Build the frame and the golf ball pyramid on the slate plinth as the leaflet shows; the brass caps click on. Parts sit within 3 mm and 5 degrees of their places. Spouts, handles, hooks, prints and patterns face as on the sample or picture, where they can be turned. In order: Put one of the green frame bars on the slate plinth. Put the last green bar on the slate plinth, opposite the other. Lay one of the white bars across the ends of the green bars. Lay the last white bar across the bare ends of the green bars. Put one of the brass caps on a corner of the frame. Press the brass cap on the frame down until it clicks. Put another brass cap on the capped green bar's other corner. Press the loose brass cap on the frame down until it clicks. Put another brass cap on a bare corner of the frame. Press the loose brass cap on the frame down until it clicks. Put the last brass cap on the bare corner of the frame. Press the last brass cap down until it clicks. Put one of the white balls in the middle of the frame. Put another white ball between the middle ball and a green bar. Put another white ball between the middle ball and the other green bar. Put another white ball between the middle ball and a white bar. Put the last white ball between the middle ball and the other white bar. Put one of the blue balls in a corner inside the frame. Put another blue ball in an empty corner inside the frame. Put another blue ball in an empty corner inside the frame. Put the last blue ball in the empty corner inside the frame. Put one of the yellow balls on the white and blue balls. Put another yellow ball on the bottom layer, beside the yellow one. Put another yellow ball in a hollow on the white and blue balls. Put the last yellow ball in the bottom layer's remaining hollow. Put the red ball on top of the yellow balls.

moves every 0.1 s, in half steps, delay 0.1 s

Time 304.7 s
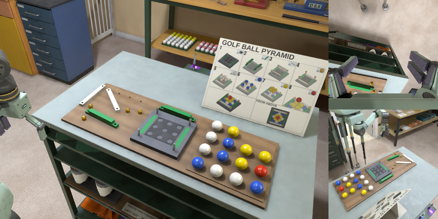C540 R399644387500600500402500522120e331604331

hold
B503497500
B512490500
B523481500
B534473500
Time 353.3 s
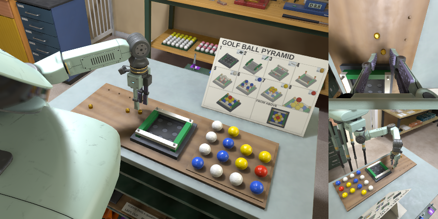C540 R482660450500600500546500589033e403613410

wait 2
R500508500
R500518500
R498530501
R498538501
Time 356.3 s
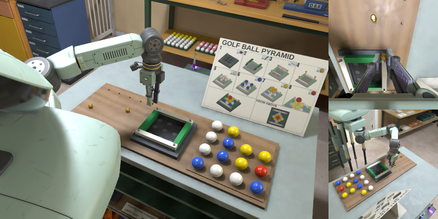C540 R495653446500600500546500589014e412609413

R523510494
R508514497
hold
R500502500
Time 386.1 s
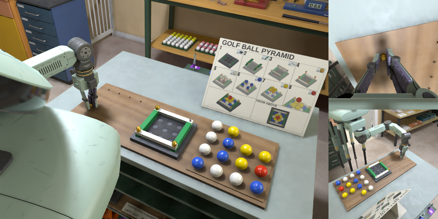C540 R430669457500600500562500578015e373619388

hold
R500498500
R504488499
R514476496
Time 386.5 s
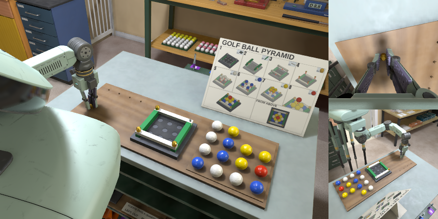C540 R430668457500600500562500578014e373619388

R538466489
R564464481
R587466476
R600470474
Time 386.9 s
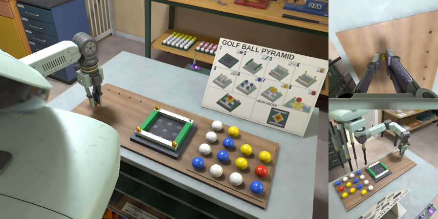C540 R438662454500600500562500578014e377615390

R604474472e547480538
R605478471e551484541
R607482470
R608482471
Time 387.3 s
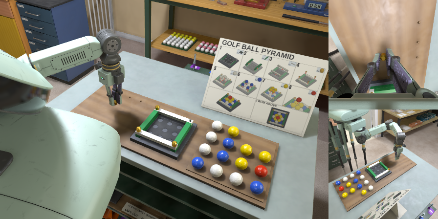C540 R460656448499600500562500578014e387610398

R607484470
R605486471
R605488471
R607488472e580488533
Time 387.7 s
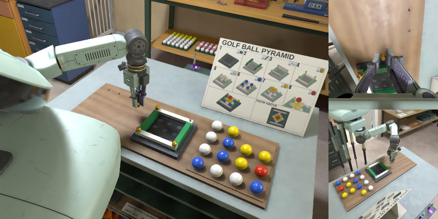C540 R483653442499600500562501578014e402605406

R610490470e585490530
R607492470e586490525
R605494471
R605498471
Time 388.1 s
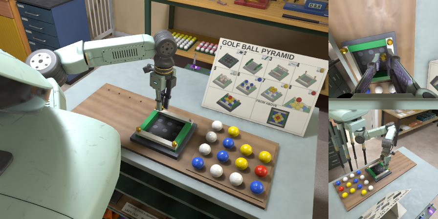C540 R506651435499600500562501578014e420602413

R596508475
R585514477
R557518484
R528518491
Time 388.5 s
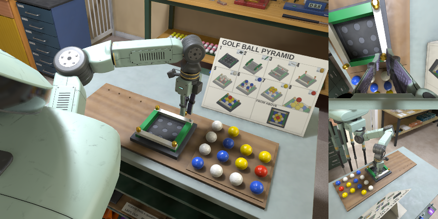C540 R527652430499600500562501578014e439601415

R508514497
R503506501
hold
R500500500
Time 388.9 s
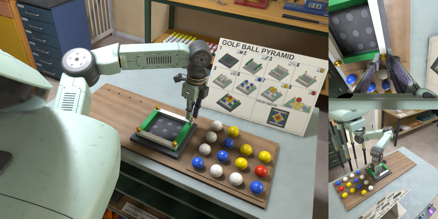C540 R531655429500600500562500578014e442602416

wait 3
R500506500
R500512500
R500516500
R500514500
